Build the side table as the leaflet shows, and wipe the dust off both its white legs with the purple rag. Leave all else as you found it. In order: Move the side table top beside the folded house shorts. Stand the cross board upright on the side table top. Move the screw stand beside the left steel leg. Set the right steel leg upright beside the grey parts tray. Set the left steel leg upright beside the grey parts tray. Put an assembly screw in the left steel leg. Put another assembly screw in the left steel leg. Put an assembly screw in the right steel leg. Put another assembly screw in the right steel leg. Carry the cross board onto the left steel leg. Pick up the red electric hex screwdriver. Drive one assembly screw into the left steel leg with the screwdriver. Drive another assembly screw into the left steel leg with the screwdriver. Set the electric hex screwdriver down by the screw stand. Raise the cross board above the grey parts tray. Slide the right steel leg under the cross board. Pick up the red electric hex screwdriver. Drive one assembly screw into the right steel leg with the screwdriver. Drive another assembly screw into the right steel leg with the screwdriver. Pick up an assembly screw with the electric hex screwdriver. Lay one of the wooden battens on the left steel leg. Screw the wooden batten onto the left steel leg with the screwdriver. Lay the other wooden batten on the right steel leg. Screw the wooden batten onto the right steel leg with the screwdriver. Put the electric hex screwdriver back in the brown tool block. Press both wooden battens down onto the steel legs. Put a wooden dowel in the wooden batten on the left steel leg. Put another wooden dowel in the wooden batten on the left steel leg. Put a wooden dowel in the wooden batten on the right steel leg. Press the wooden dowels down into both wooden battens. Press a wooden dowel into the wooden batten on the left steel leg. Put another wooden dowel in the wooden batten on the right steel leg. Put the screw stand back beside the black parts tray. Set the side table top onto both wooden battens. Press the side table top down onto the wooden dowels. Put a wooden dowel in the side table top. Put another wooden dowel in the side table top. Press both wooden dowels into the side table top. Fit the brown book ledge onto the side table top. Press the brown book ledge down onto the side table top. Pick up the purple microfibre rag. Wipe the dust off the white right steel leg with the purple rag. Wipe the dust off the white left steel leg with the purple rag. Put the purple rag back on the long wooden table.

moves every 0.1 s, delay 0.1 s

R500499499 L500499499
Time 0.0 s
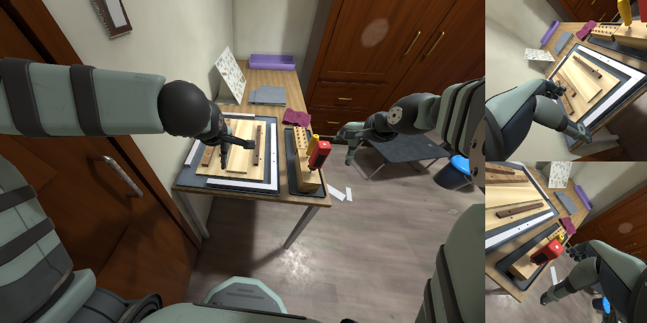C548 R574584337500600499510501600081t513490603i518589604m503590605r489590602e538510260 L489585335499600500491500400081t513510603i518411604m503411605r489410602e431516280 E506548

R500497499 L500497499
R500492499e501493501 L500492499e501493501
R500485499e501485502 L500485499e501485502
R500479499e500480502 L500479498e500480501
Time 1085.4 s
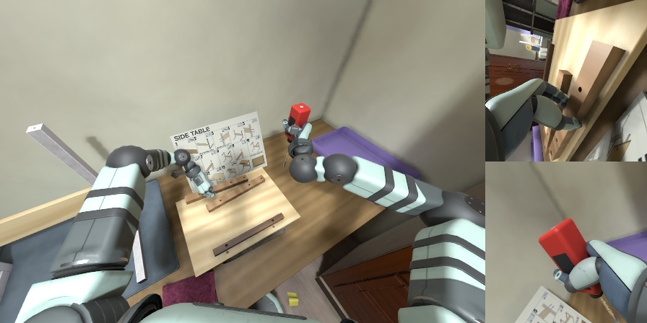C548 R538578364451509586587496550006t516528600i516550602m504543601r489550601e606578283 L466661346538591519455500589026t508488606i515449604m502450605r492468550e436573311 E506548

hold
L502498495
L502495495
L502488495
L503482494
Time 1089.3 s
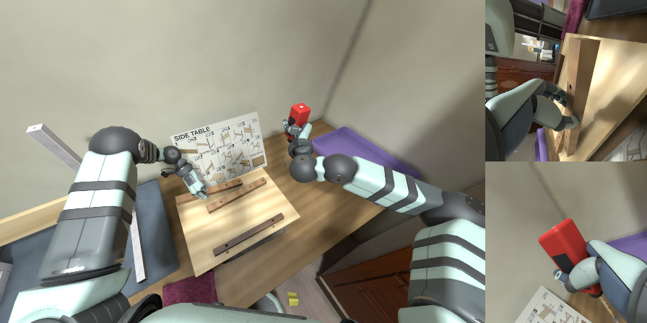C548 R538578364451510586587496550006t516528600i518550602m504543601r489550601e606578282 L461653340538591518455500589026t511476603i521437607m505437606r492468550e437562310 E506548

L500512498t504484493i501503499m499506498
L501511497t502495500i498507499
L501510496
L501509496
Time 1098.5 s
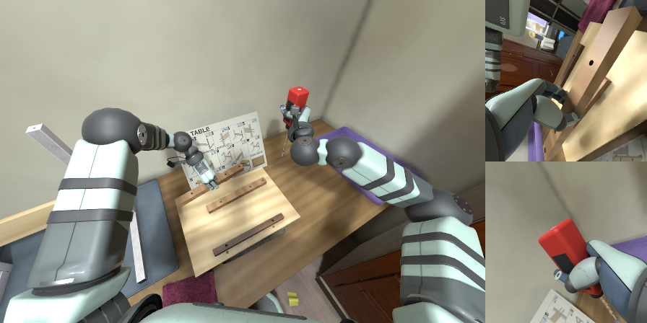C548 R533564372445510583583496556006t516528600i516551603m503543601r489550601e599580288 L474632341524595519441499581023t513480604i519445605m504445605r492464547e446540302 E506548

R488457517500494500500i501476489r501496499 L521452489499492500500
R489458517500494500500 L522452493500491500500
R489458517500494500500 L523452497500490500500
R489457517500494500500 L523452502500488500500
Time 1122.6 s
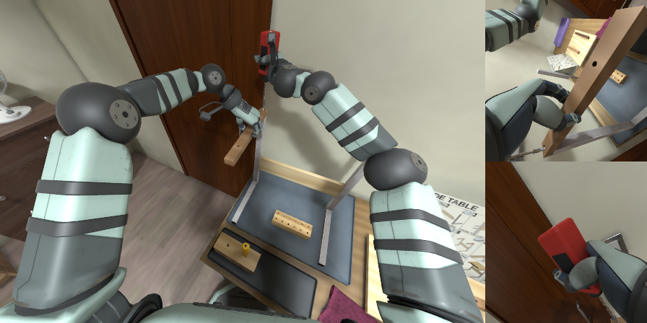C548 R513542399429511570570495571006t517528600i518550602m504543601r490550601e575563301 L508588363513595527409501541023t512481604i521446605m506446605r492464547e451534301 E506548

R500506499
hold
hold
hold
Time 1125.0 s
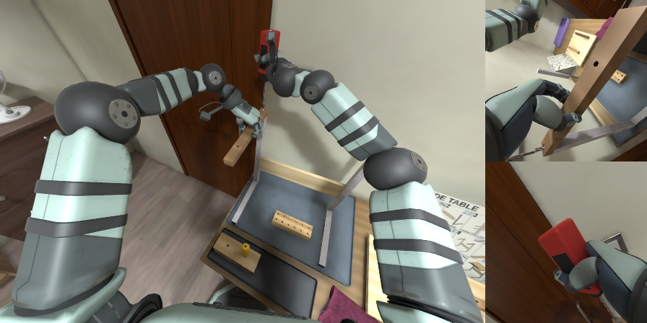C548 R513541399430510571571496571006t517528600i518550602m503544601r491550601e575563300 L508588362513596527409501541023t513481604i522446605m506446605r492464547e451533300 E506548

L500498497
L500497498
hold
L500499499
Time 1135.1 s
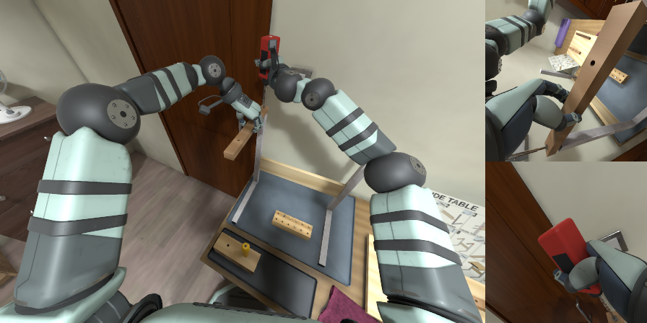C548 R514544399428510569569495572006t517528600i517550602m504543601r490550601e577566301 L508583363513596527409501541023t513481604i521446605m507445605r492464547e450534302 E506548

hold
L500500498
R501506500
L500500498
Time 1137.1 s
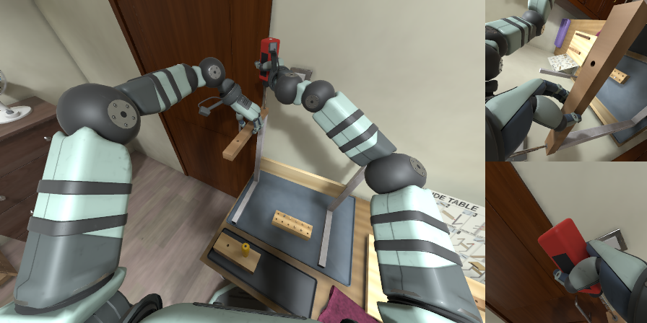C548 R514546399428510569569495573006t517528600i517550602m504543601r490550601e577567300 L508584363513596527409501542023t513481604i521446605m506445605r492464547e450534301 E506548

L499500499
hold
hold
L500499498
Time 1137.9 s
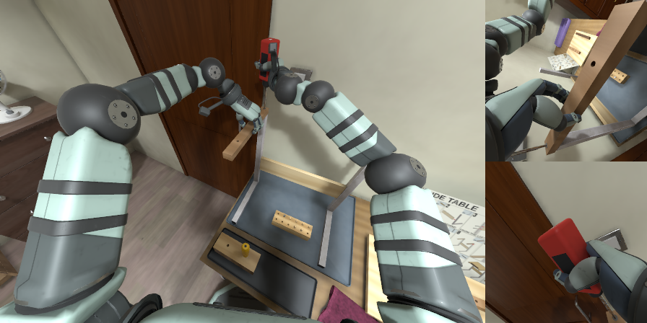C548 R514546399428510569569495573006t516528600i517550602m504543601r490550601e577567300 L508585363513596527409501541023t513481604i521446605m506445605r492464547e450534301 E506548

R500504499
L499500498
R500505500
L499501499
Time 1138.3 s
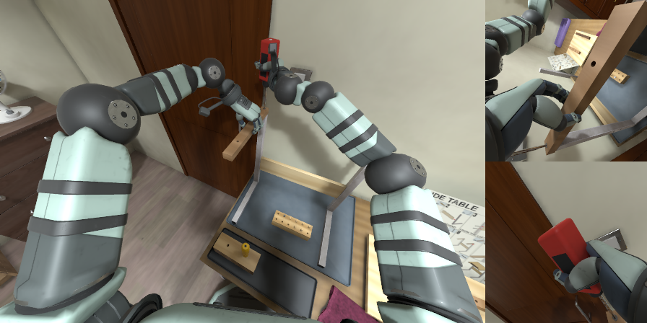C548 R514546399428510569569495572006t517528600i517550602m504543601r490550601e577567300 L508585363513596527409501541023t513481604i521446605m506445605r492464547e450534302 E506548

hold
R500506500
L500500499
hold
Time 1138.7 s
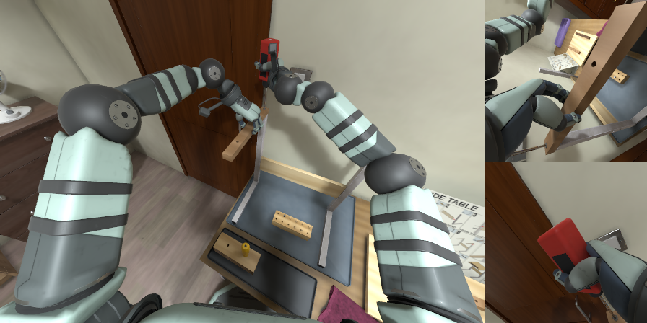C548 R514546399428510569568495573006t517528600i517550602m504543601r490550601e577567301 L508585364513596527409501541023t513481604i521446605m506445605r492464547e450535302 E506548

L499501499
hold
R500506500 L499500498
L499500498
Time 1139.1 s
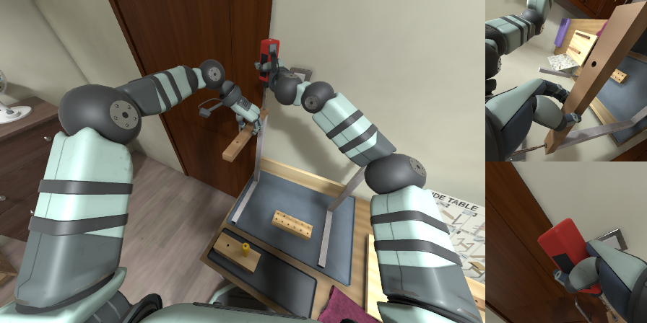C548 R514546399428510568568495573006t517528600i517550602m504543601r490550601e577567300 L508586364513596527409501541023t513481604i521446605m506445605r492464547e450534302 E506548

hold
L500501499
R500506500
L499500499
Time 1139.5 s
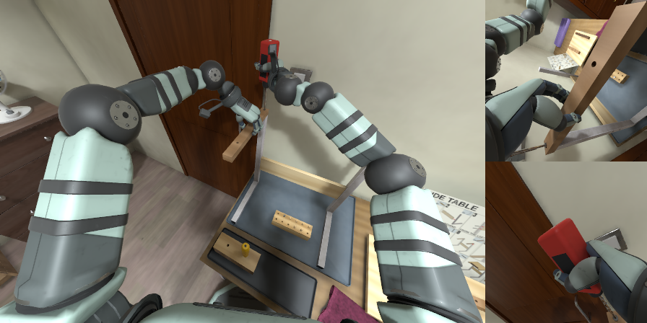C548 R514547399428510568568495573006t517528600i517550602m504543601r490550601e577567300 L508586364513596527409501541023t512481604i521446605m506445605r492464547e451535302 E506548

Lt510452470m498524486
L499500498
hold
R501506500 L499501499
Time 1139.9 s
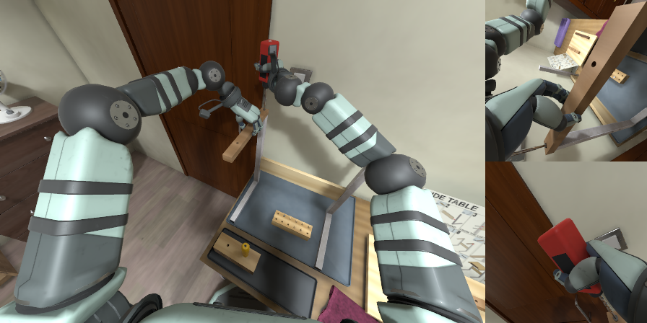C548 R514547399428510568568495573006t516528600i517550602m504543601r490550601e577567300 L508586363513596527409501541023t513481604i521446605m505445605r492464547e450534302 E506548

hold
Ri500479491r500493497
L499500499
R500505500
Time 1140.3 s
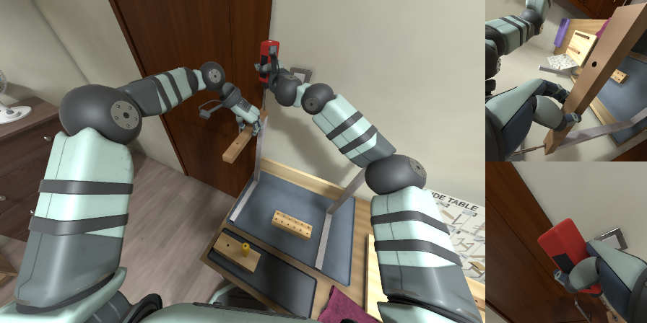C548 R514547399427510568568495573006t516528600i516550602m504543601r490550601e578568300 L508587364513596527409501542023t513481604i521446605m505445605r492464547e450535302 E506548

R500506500 L499501498
hold
L499500499
Ri501479491r501495498
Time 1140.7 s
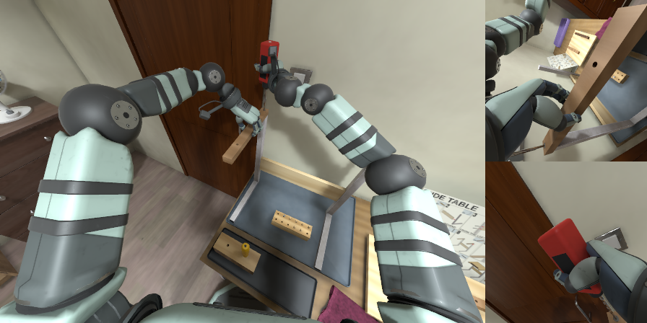C548 R514547399427510568568495573006t516528600i516550602m504543601r490549600e578568300 L508587364513596527409501542023t513481604i521446605m505445605r492464547e451535302 E506548

L499500499
hold
hold
L499501499
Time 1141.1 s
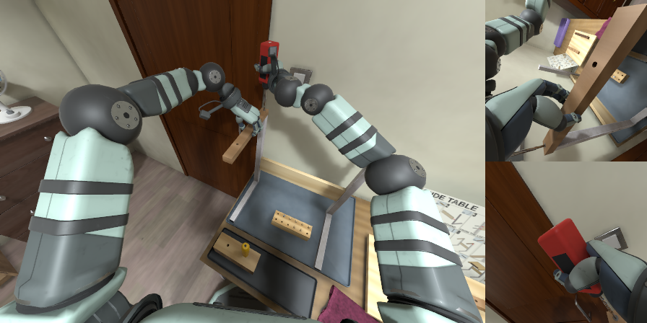C548 R514548399427510568568495573006t516528600i517550602m504543601r490550600e578568301 L508587364513595527409501542023t513481604i521446605m505445605r492464547e451535302 E506548

Rr500496499
hold
hold
hold
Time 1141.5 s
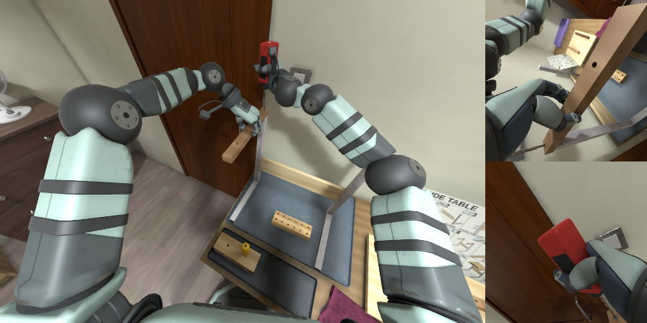C548 R513548399427510567567495574006t516527600i517550602m504543601r490550601e578568300 L508587364513595527409501542023t512481604i521446605m505445605r492464547e451535302 E506548

R502505501
hold
R501506501
hold
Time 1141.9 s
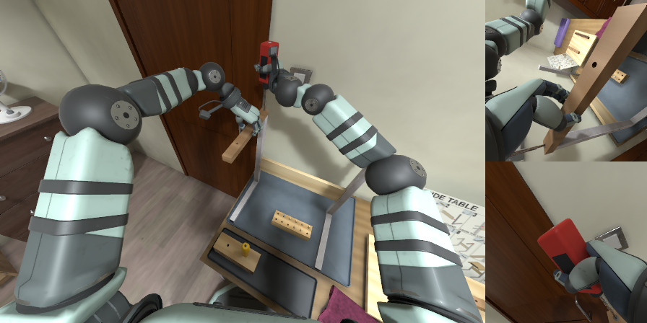C548 R514548399427510567567495574006t516527600i517550602m504543601r490550601e578568300 L508587364513595527409501541023t512481604i521446605m505445605r492464547e451535302 E506548

hold
hold
R502507501
hold
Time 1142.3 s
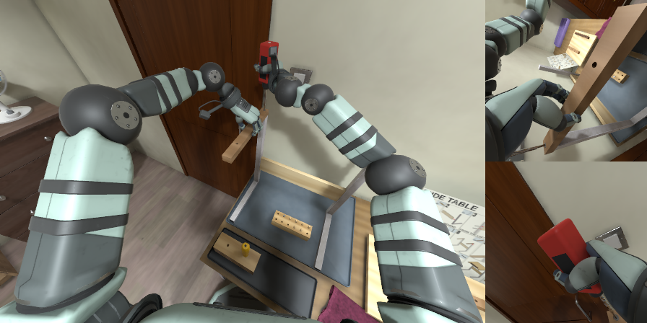C548 R514548399426510567567495574006t516527600i517550602m504543601r490550601e578568301 L508587364513595527409501541023t512481604i521446605m505445605r492464547e451535302 E506548

hold
R501508501
Li496527486
hold
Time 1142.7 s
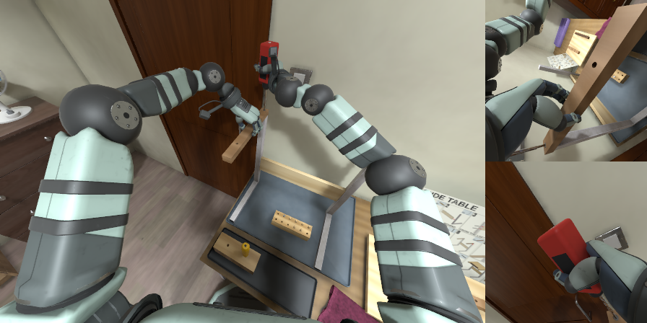C548 R513548399427510567567495574006t516527600i517550602m504543601r490550601e578568301 L508587364513595527409501541023t512481604i520446605m505445605r492464547e451535302 E506548

hold
Li498526487
hold
hold
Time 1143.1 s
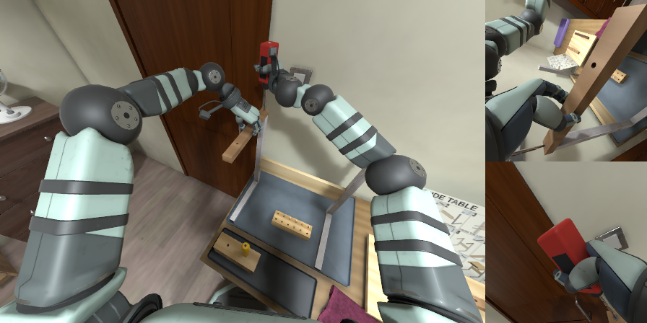C548 R514548399427510567567495574006t516527600i517550602m504543601r490550601e578568301 L508587364513595527409501542023t512481604i519446605m505445605r492464547e451535302 E506548

hold
R501505501
R501501501
R501498501
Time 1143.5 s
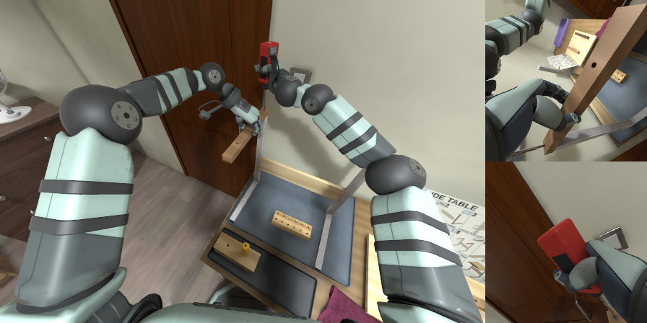C548 R514548399427511567567495574007t516527600i517550602m504543601r490550601e578567301 L508587364513595527409501542023t512481604i519446605m505445605r492464547e451535302 E506548

R501494500
R501491499
R501487498
R501485497
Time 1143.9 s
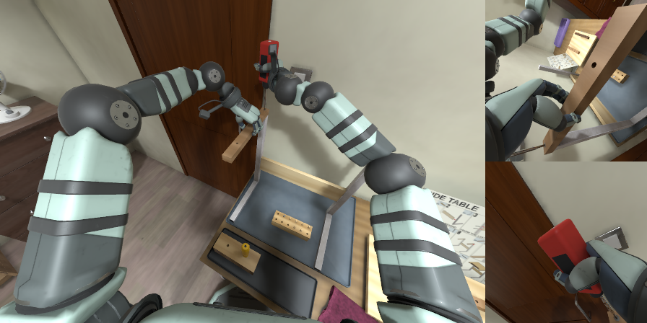C548 R514545399428510569569496572006t516528600i516550602m504543601r490550601e577566300 L508587363513596527409501542023t512481604i519446605m505445605r492464547e450534301 E506548

R499490496
R499495498499502499500
R499497499
hold
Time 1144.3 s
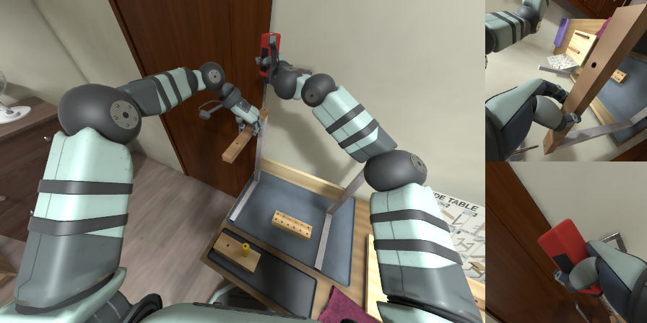C548 R514543399430510571571496571006t516528600i516550602m504543601r490550601e576564300 L508587363513595527409501542023t512481604i519446605m505445605r492464547e450534301 E506548

hold
hold
R499499498
hold
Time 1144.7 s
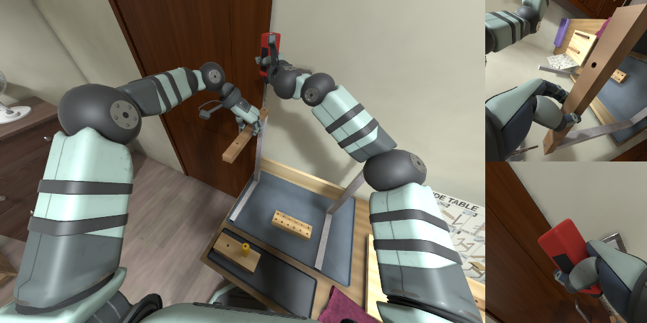C548 R514543399430511571571496571006t516528600i516550602m504543601r490550601e575564300 L508587363513595527409501542023t512481604i519446605m505445605r492464547e450534301 E506548

hold
hold
hold
hold
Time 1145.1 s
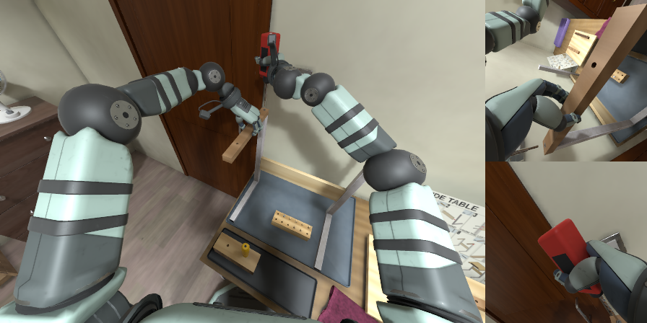C548 R514543399430511571571496571006t516528600i516550602m504543601r490550601e575564300 L508587363513595527409501542023t512481604i519446605m505445605r492464547e450534301 E506548

R499499498
hold
hold
hold
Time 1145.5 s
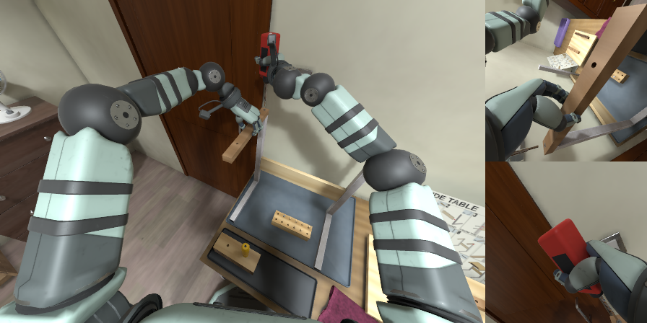C548 R514543399430511571571496571006t516528600i516550602m504543601r490550601e575564300 L508587363513595527409501542023t512481604i519446605m505445605r492464547e450534301 E506548

hold
L498501498500500500500
L498501499
L497501499500501500500
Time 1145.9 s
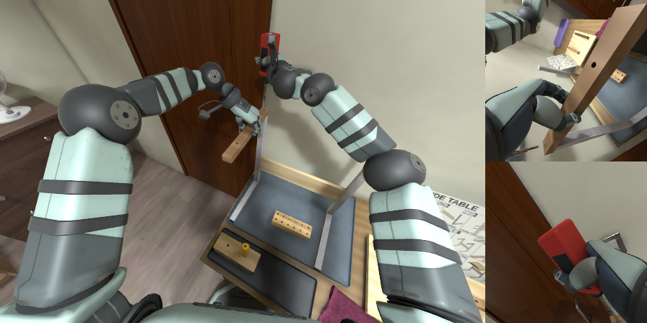C548 R514543399430511571571496571006t516528600i516550602m504543601r490550601e575564300 L507587363513595527409501542023t512481604i519446605m505445605r492464547e450535302 E506548

L497501499
R499499499 L497501500500501500500
L496501500
hold
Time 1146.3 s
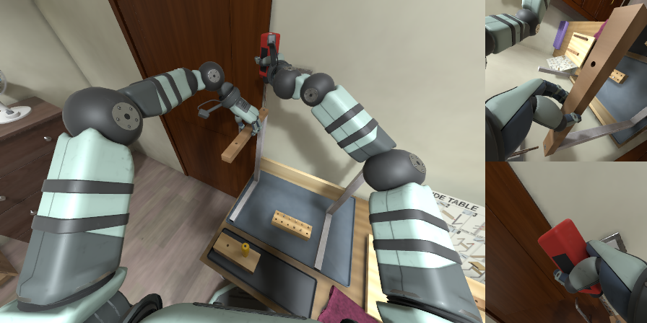C548 R514543400430511571571496571006t516528600i516550602m504543601r490550601e575564301 L507587364514595526410501544023t513481604i519446605m505445605r492464547e449536303 E506548

L496501500500500500500
L496501500500501500500
hold
hold
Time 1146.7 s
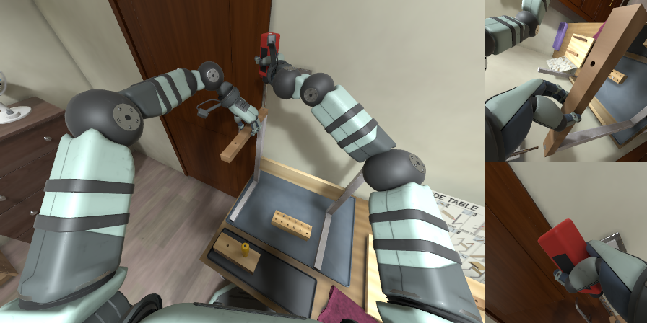C548 R514543400430511571571496571006t516528600i516550602m504543601r490550601e574564301 L507587364514595526411501546023t513481604i519445605m505445605r492464547e449537303 E506548

hold
hold
L498502499t505472490i498515495m500514494
L499502498500498500500t501500500i500501500m500501500
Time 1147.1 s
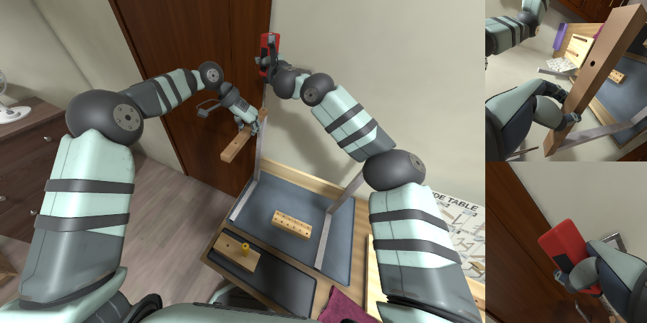C548 R514543400430510571571496571006t516528600i516550602m504543601r490550601e575564301 L507587364514595526411501546023t513481604i519445605m505445605r492464547e449537303 E506548

Ri500478490m500496498 L499501498500497500500t500501500i500499500m499500500
L500501498500497500500m499500500
Lt501500500i500500499m500500499
Lt501500500i500499500
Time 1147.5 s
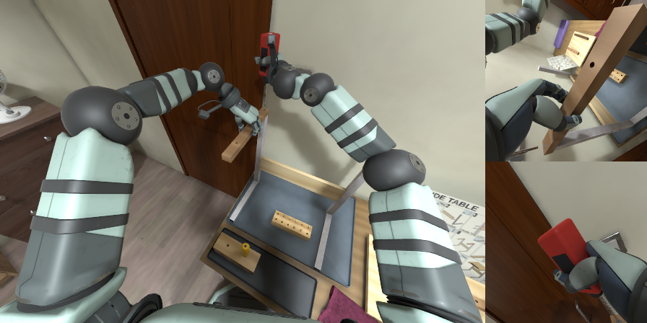C548 R514543400430511571571496571006t516528600i518550602m504543601r490550601e575564300 L507588364513595526410501543028t512483604i519443605m504442606r492464547e450535302 E506548

Lt501504499i500496500m500496499
Lt500506500i500491500m501492500r500501504
Lt500507500i501489500m501488500r500502505
Lt500507500i501489500m501489500r500502506
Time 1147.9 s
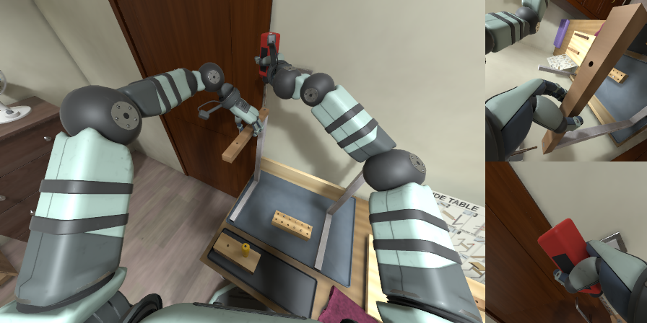C548 R514543399430511571571496571006t516528600i518550602m504543601r490550601e575564300 L507588364513595527409501542041t513489604i519434605m505434605r492465550e450535302 E506548

Lt500504500i501494500m500495500r500501505
Li500498500
hold
Li500501500
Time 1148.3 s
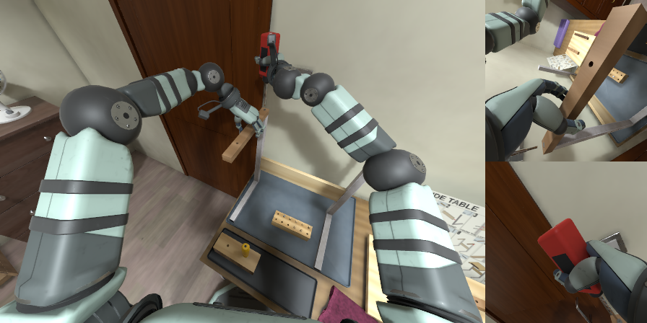C548 R514543399430511571571496571006t516528600i518550602m504543601r490550601e575564300 L507588364513595527409501542051t513493604i520429605m505429605r492467555e450535302 E506548

L500500497
hold
L500499497
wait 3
R503497495 L500498498
R508494491r500497499 L500495497
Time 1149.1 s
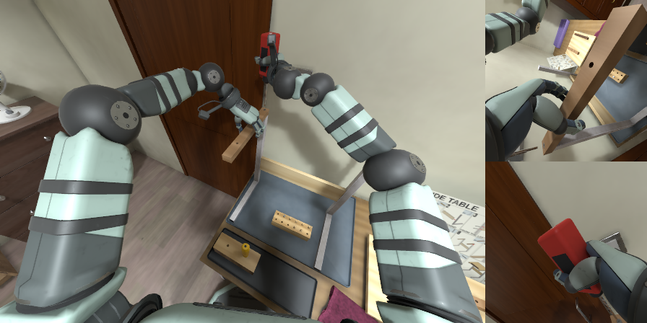C548 R514543399430511571571496571006t516528600i518550602m504543601r490550601e575564300 L507587363513595527410501543051t513493604i520429605m505429605r492466555e450535301 E506548

R518488484500499500500 L500488497
R526485477 L500481496
R528494472500499500500 L499475493
R524508471500498499500e530516487 L496471489
